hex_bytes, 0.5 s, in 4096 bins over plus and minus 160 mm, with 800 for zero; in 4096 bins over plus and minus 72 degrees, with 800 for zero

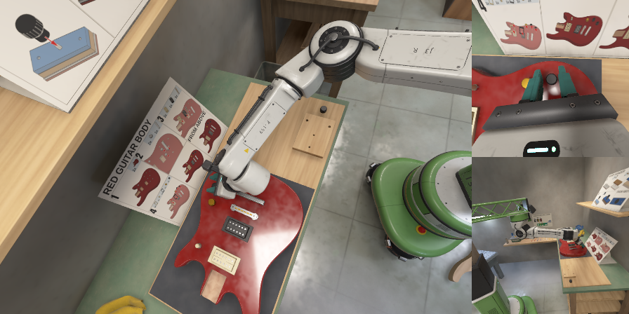R -208 731 194, -65 74 13, 20 0 98, 33. Base. Camera 1678, -17 92 36, 98 18 0

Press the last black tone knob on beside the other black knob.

716B6D4647A77E786DA75800800800
